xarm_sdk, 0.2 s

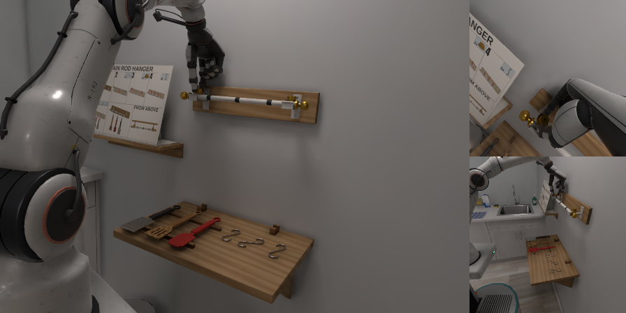R 674 372 464, 0 0 -100, 92 38 0, 13, tips 24 42 176, 23 90 178, 9 63 98, -14 59 88, -30 58 79. Base. Camera -42 -453 448, 73 65 -20, 67 -74 7
arm.set_servo_cartesian([674.4, 372.0, 463.6, 179.8, 0.1, 112.4])
arm.set_gripper_position(82)
arm.move_thumb(23.7, 42.3, 176.4)
arm.move_index(22.5, 90.5, 177.6)
arm.move_middle(9.5, 63.2, 98.4)
arm.move_ring(-13.8, 58.6, 87.7)
arm.move_little(-30.5, 57.7, 78.9)
base.move(0.0, 0.0, 0.0)

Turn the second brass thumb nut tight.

arm.set_servo_cartesian([674.7, 371.5, 463.6, 179.8, 0.1, 112.3])
arm.set_gripper_position(50)
arm.move_thumb(7.7, 47.3, 176.4)
arm.move_index(37.5, 86.5, 177.6)
arm.move_middle(9.4, 63.1, 97.5)
arm.move_ring(-13.9, 58.5, 87.1)
arm.move_little(-30.1, 57.7, 78.9)
base.move(-0.1, 0.0, 0.0)
